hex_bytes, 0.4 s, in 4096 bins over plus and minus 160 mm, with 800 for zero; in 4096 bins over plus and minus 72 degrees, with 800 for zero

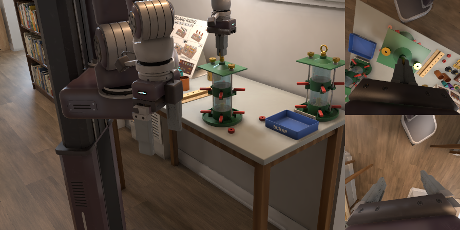R -43 356 677, 1 100 0, 50 -1 87, 94. L 159 411 1420, 0 100 0, -77 0 63, 5. Base. Camera 686, -2 42 91, 100 6 0

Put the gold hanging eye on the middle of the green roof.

80080080080080080000080580B8017FF803B10FF7800800800
